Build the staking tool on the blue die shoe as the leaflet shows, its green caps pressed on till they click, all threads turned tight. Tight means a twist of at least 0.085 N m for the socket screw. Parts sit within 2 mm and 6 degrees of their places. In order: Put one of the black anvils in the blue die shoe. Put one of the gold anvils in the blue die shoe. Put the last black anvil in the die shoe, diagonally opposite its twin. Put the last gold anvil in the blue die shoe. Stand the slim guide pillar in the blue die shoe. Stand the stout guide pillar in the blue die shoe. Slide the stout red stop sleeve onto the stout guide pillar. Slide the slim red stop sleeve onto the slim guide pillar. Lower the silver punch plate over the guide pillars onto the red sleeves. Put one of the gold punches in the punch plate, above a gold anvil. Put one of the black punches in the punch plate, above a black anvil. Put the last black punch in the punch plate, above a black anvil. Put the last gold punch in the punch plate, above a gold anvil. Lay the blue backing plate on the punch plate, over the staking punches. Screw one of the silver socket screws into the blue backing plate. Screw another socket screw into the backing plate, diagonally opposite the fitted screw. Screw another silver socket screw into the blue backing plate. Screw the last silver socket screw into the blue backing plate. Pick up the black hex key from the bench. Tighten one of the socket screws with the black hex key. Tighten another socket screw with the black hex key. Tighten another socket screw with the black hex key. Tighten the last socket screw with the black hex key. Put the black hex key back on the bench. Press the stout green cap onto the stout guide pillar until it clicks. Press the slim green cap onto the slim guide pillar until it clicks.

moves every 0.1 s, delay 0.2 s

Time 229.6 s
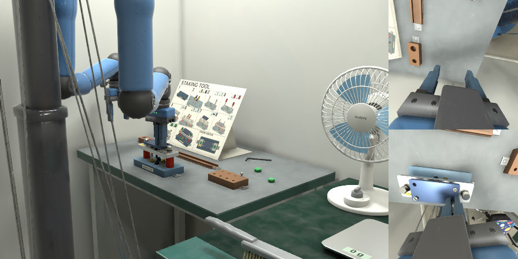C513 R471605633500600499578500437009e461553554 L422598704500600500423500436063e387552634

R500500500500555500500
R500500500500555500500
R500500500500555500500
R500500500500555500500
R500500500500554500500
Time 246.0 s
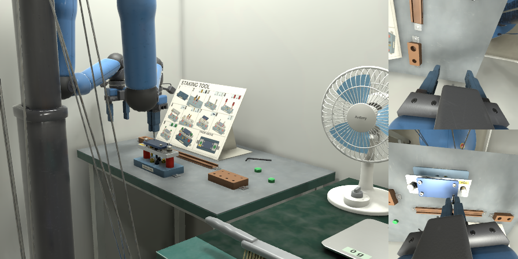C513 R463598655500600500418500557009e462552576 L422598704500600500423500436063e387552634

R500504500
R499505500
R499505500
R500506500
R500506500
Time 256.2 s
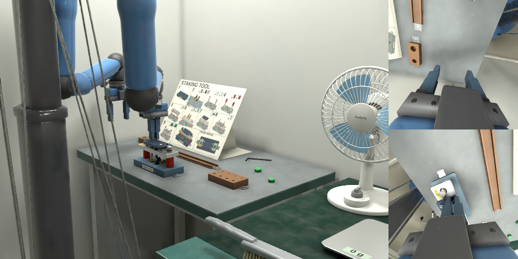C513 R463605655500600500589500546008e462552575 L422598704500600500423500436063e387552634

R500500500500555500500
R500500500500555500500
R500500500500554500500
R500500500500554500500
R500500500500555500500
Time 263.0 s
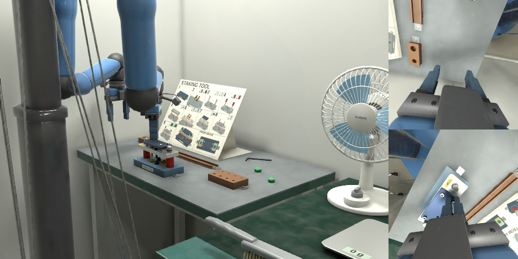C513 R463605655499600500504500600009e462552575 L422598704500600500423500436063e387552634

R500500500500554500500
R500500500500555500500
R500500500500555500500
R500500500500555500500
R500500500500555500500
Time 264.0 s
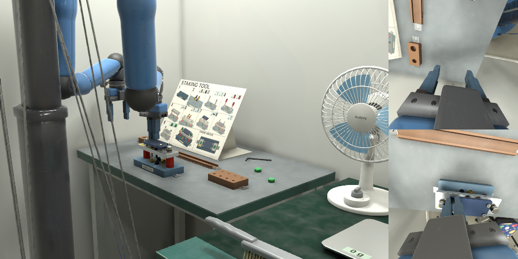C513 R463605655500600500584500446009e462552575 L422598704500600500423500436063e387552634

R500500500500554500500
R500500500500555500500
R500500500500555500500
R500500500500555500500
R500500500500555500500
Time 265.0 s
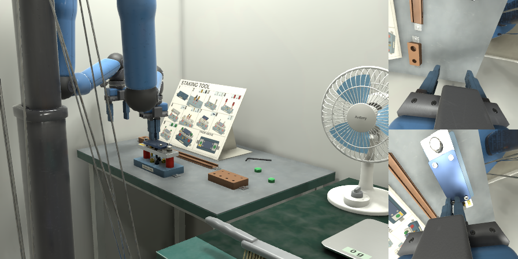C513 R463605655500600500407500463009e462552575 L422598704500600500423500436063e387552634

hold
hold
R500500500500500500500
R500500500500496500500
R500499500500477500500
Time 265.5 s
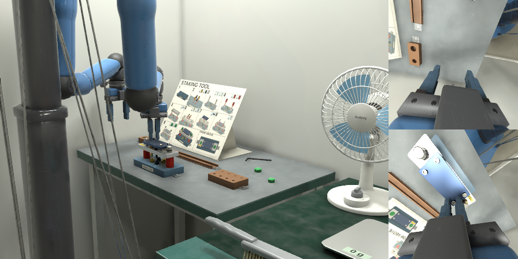C513 R463605655500600500402500480014e462552575 L422598704500600500423500436063e387552634

R500499500500456500500
R500500500500447500500
R500500500500446500500
R500500500500445500500
R500500500500445500500
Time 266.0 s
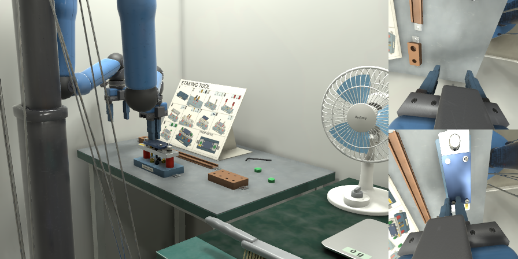C513 R463605655500600500427500431014e462552575 L422598704500600500423500436063e387552634

R500500500500445500500
R500499500500445500500
R500499499500445500500
R500500500500446500500
R500500500500446500500
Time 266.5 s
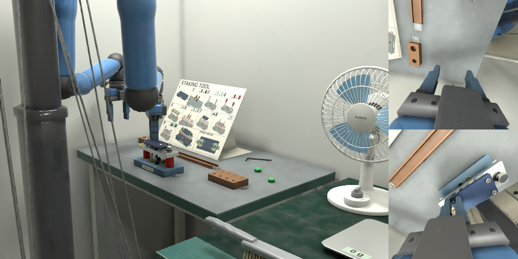C513 R463605655500600500533500406014e462552575 L422598704500600500423500436063e387552634

R500500500500445500500
R500500500500445500500
R500500500500445500500
R500500500500445500500
R499500499500446500500
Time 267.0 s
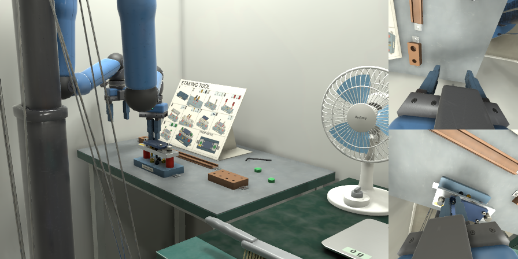C513 R463605655500600500598500481014e462552575 L422598704500600500423500436063e387552634

R499499500500446500500
R500499500500445500500
R500500500500445500500
R500500500500445500500
R500500500500445500500
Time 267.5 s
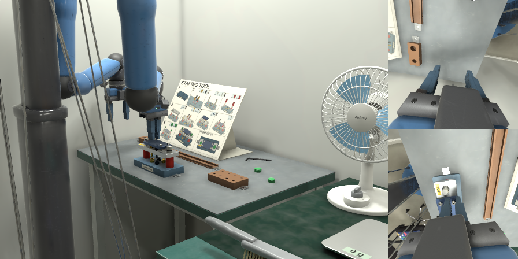C513 R463605655500600500565500576014e462552575 L422598704500600500423500436063e387552634

R500500500500445500500
R500500500501446500500
R500499500501446500500
R500500499500445500500
R500500499500445500500
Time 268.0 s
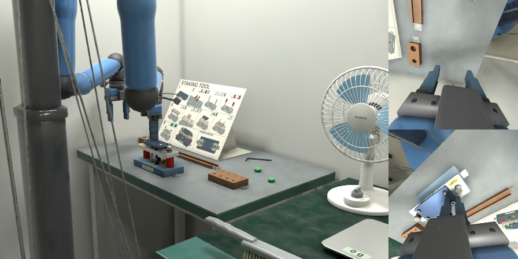C513 R463605655500600500477500597014e462552575 L422598704500600500423500436063e387552634

R500500500500445500500
R500500500500449500500
R500499500500469500500
R500499500500489500500
hold
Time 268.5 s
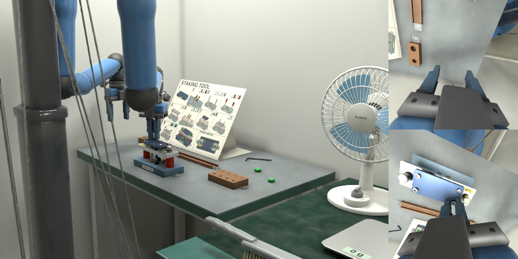C513 R463605655500600500403500526014e462552575 L422598704500600500423500436063e387552634

R500500500500500500486
hold
hold
hold
hold
hold
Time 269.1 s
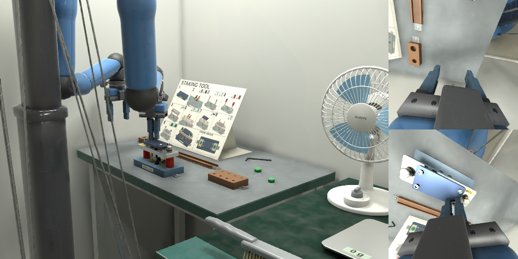C513 R463605655500600500402500522009e462552575 L422598704500600500423500436063e387552634

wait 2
R500500500500524500500
R500500500500547500500
R500500500500554500500
R500500500500554500500
R500500500500555500500
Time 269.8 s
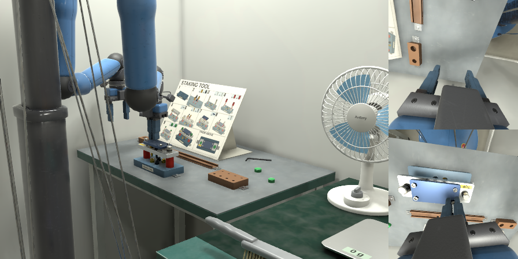C513 R463605655500600500422500562009e462552575 L422598704500600500423500436063e387552634

R500500500500555500500
R500500500500554500500
R500500500500555500500
R500500500500555500500
R500500500500555500500
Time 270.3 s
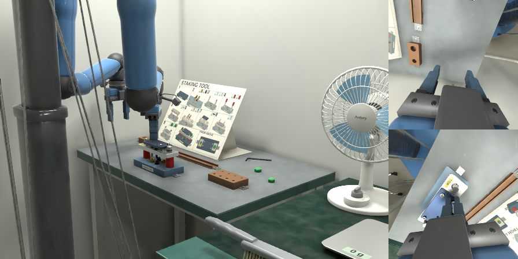C513 R463605655500600500515500599009e462552575 L422598704500600500423500436063e387552634

R500500500500555500500
R500500500500554500500
R500500500500554500500
R500500500500555500500
R500500500500555500500
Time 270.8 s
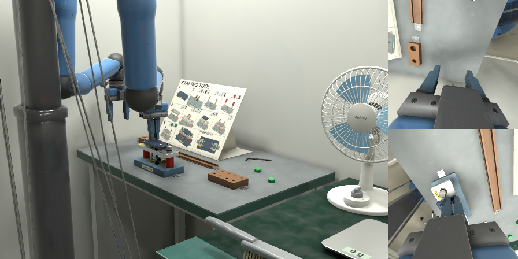C513 R463605655500600500593500537009e462552575 L422598704500600500423500436063e387552634

R500500500500555500500
R500500500500555500500
R500500500500554500500
R500500500500554500500
R500500500500555500500
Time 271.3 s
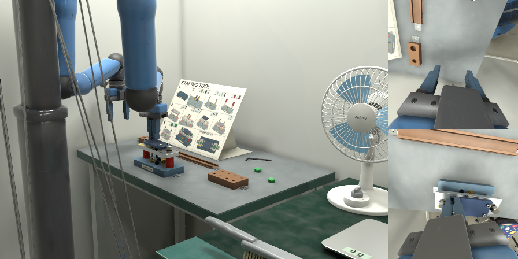C513 R463605655500600500578500438009e462552575 L422598704500600500423500436063e387552634

R500500500500555500500
R500500500500555500500
R500500500500555500500
R500500500500555500500
R500500500500554500500
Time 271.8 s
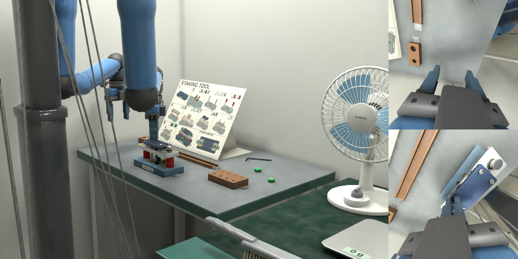C513 R463605655500600500485500401009e462552575 L422598704500600500423500436063e387552634

R500500500500554500500
R500500500500555500500
R500500500500551500510
R500500500500532500506
hold
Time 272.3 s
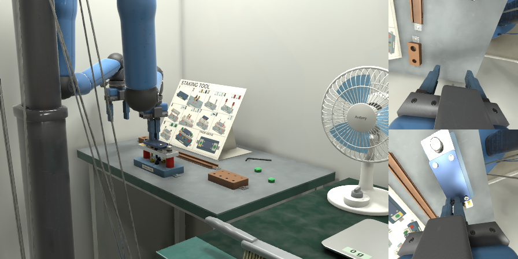C513 R463605655500600500412500453009e462552575 L422598704500600500423500436063e387552634

hold
R500500500500500500500
hold
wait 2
R500488500 L500493500500500500497
R502478500500497500503 L500485500
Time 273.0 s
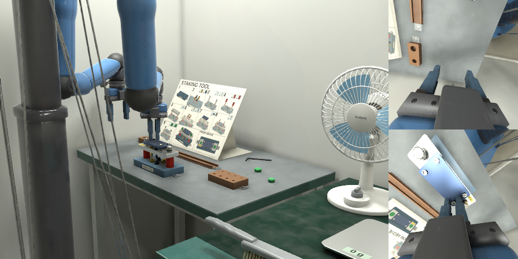C513 R463606655500600499402500480015e462552575 L422598704500600500423500436063e387552634

R513476502500484500500 L500482500
R526480504500469500506 L500484500
R535488505500459500500 L501490500
R540495505500454500509 L501497500500500500500
R542497505500451500500
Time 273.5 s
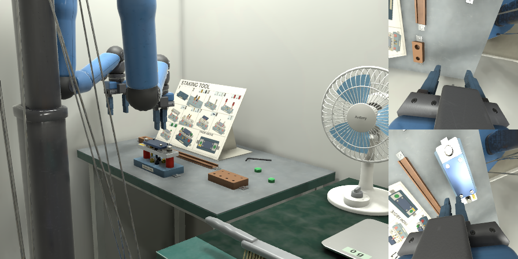C513 R469596656500600500410500457015e463552577 L422591704500600500423500436060e388552635

R541497506500451500503
R540497506500451499500
R541497506500451499500
R541497506500451500500
R542497506500450500500
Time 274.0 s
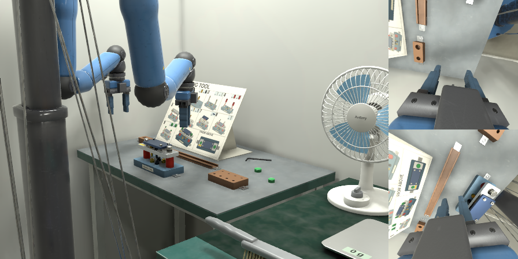C513 R493594659500600500488500401027e469550584 L423590704500600500423500436060e388552635

R543497506500449499500 L500500500
R543497506500449499500
R543496506500449500500
R542496506500449500500
R542497506500448499500
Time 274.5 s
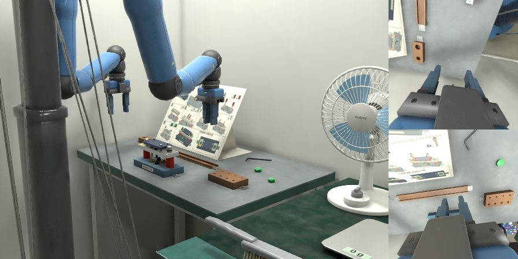C513 R517592662500600500574500433027e478546592 L422590704500600500423500436060e388552635

R544497506500447499500
R545496506500447500500
R545496506500447500500
R545496506501446499500
R545496507501446499500
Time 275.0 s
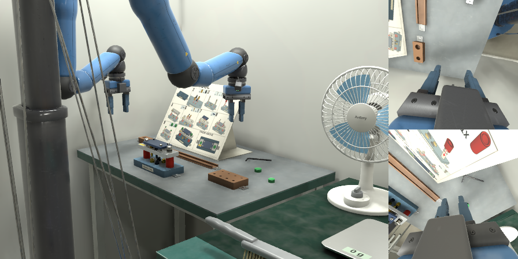C513 R541591666499600499597501526027e492539602 L422590704500600500423500436060e388552635

R543496507500449499500
R535497505500457499500
R525497503500468500500
R513498502500483500500
hold
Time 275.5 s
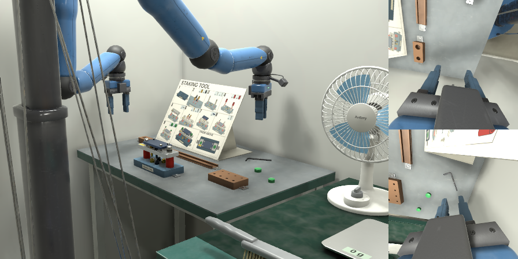C513 R564589669500600500539500592027e508525610 L423590704500600500423500436060e388552635

hold
hold
hold
R500501500 L500500500
R500504500e499505500 L500504500e500504500
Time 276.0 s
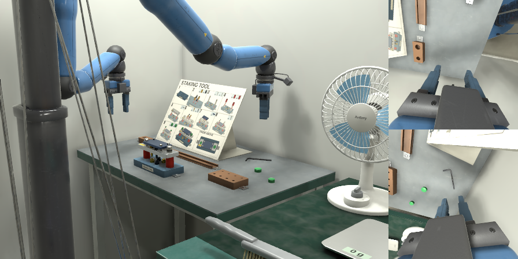C513 R566589669500600500531500595027e510521612 L422590704500600500423500436060e388552635

R500510500e499512500 L500511500e500511500
R500517500e500518500 L500517500e500518500
R500523500e500521500 L500523500e499521499
R500527500e500521500 L500527500e499521498
R500524500e500521500 L500524500e499520499
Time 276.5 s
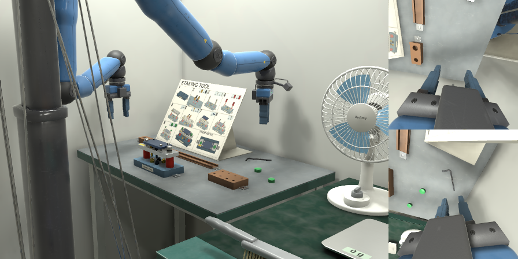C513 R566595669500600500531500595027e510526612 L422596704500600500423500436060e388557635

R500520500e500521500 L500520500e500520500
R500520500e500521500 L500520500e500520500
R500520500e500521500 L499520499e500520499
R500520500e500521500 L499520499e500520499
R500520500e500521500 L500520500e500520500
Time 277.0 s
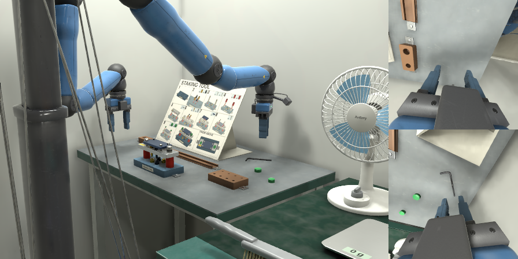C513 R566608669500600500531500595027e510537612 L422609704500600500423500436060e388568635

R500519500e500521500 L500520500e500520500
R500519500e500521500 L500519500e500520500
R500516500e499522499 L500516500e500520501
R500510500e499519499 L500510500e501517502
hold
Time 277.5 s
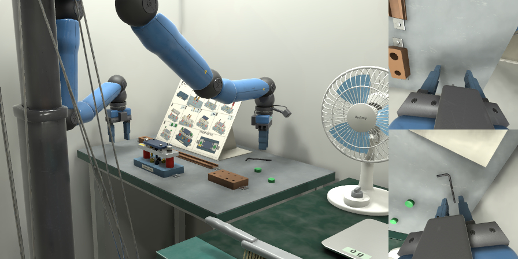C513 R566619669500600500531500595027e510548612 L422620704500600500423500436060e388580635

hold
hold
hold
hold
R500507500
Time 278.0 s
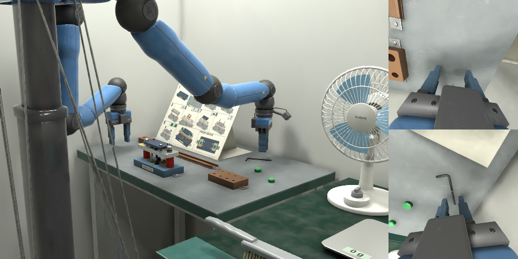C513 R566621669500600500531500595027e510553612 L422622704500600500423500436060e388584635

R500513500
R500509500
R500502500501500500500
hold
hold
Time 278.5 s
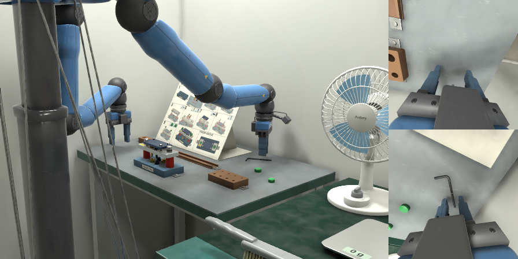C513 R566624669500600500531500595027e511552613 L422622704500600500423500436060e388584635

hold
hold
R500505499
R499511498
R500511498
R500509499
